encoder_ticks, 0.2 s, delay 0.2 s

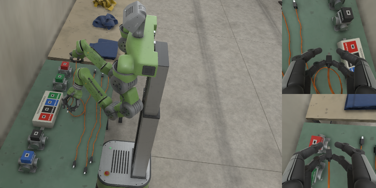R joints 17 -16 46 95 117 122 -76, 478 -414 180, 29 -46 -84, -95 -20 -22, 29, tips 18 -23 147, 18 23 146, -18 14 144, -18 -14 145. L joints -37 -26 59 87 82 154 -55, 422 94 162, 31 38 -87, 94 -25 23, 36, tips 18 26 147, 18 -26 147, -18 -14 145, -18 14 145. Torso joints 747. Base. Camera 73 1337 1502, -6 -73 -68, -99 -3 12
2246,1863,2576,3132,3383,3437,1183,29,18,-23,147,18,23,146,-18,14,144,-18,-14,145,1625,1752,2717,3040,2984,3795,1427,36,18,26,147,18,-26,147,-18,-14,145,-18,14,145,747,0,0,2048

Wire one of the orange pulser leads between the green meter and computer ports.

2294,1941,2627,3019,3442,3615,1119,30,18,-23,147,18,23,147,-18,-5,135,-18,4,136,1650,1840,2640,3092,3202,3777,1549,37,18,26,147,18,-26,147,-18,5,136,-18,-5,136,743,0,0,2048
